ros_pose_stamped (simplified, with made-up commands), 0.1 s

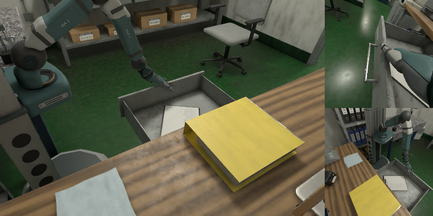R 576 -111 90, 4 31 -95, 75 -63 -18, 29, tips 55 104 75, 21 144 97, 4 153 102. Camera -122 -859 826, 54 53 -65, 71 -71 2
pose: {position: {x: 0.5757, y: -0.1106, z: 0.0899}, orientation: {x: -0.900, y: -0.406, z: -0.083, w: 0.135}}
gripper: {position: 0.0294}
thumb: {thumb_x: 0.0552, thumb_y: 0.1041, thumb_z: 0.0745}
index: {index_x: 0.0210, index_y: 0.1435, index_z: 0.0971}
middle: {middle_x: 0.0038, middle_y: 0.1533, middle_z: 0.1022}

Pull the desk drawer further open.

pose: {position: {x: 0.5822, y: -0.0906, z: 0.0908}, orientation: {x: -0.890, y: -0.430, z: -0.074, w: 0.135}}
gripper: {position: 0.0285}
thumb: {thumb_x: 0.0551, thumb_y: 0.1044, thumb_z: 0.0747}
index: {index_x: 0.0266, index_y: 0.1437, index_z: 0.0952}
middle: {middle_x: 0.0039, middle_y: 0.1532, middle_z: 0.1022}
